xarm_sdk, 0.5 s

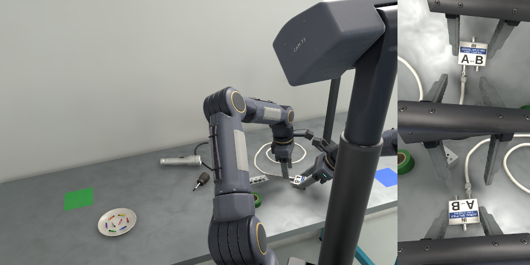R 553 114 20, -1 64 -77, 100 1 0, 54. L 565 173 43, 0 -17 -98, -100 -1 0, 57. Camera -459 33 802, 78 37 -50, 40 -92 -6
right.set_servo_cartesian([552.7, 113.8, 20.4, -179.8, -40.1, 90.3])
right.set_gripper_position(419)
left.set_servo_cartesian([565.2, 172.7, 42.8, 179.9, -10.0, -89.4])
left.set_gripper_position(442)

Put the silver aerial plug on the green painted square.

right.set_servo_cartesian([552.7, 114.0, 20.5, -179.9, -40.1, 90.3])
right.set_gripper_position(343)
left.set_servo_cartesian([565.5, 173.4, 18.9, 180.0, -10.0, -89.3])
left.set_gripper_position(250)
